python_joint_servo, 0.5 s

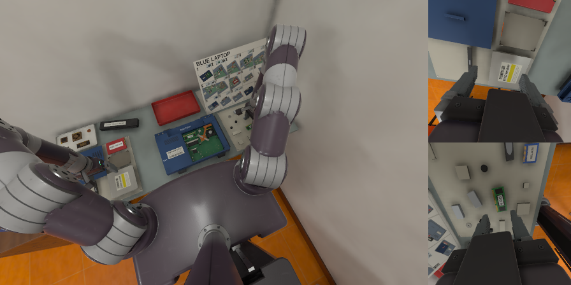R joints 35 58 6 109 4 7 44, 356 -391 71, 0 1 -100, -99 -13 0, 48. L joints 30 39 30 100 2 12 -32, 361 362 102, 0 -1 -100, 0 -100 1, 94. Torso joints 816. Base. Camera -3 -24 865, 37 -16 -91, -40 -92 0
right.servo_j([0.606, 1.004, 0.111, 1.906, 0.063, 0.127, 0.772])
right.gripper.move(0.048)
left.servo_j([0.527, 0.678, 0.523, 1.743, 0.028, 0.203, -0.554])
left.gripper.move(0.094)
torso.move(0.816)
base.move(0.000, 0.000, 0.000)

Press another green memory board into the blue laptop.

right.servo_j([0.633, 1.059, 0.119, 1.858, 0.004, 0.102, 0.796])
left.servo_j([0.527, 0.677, 0.523, 1.744, 0.024, 0.202, -0.550])
